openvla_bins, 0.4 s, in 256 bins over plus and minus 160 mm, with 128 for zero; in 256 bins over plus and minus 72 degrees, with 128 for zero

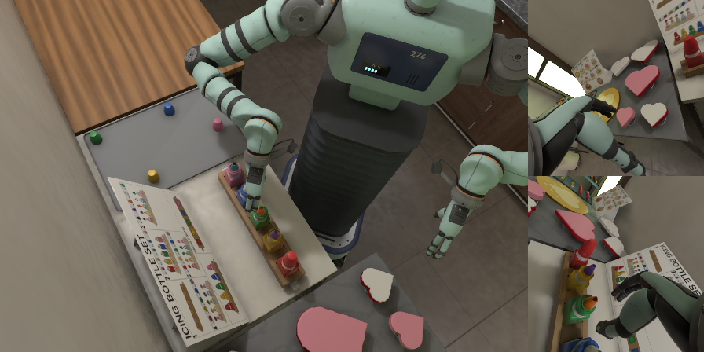R -22 56 1050, -6 45 89, -21 87 -45, 45, tips 12 10 104, 18 68 106, 4 68 105. L 400 136 958, -7 43 90, 31 -85 43, 81, tips 13 10 103, 18 -89 104, 3 -90 105. Base. Camera 1137, 7 -44 -90

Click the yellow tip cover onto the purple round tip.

70 87 148 128 128 128 144 128 128 128 128 128 128 128 128 128 128 128 128 128 128 128 255 128 128 128 128 128 128 128 128 128 128 128 128
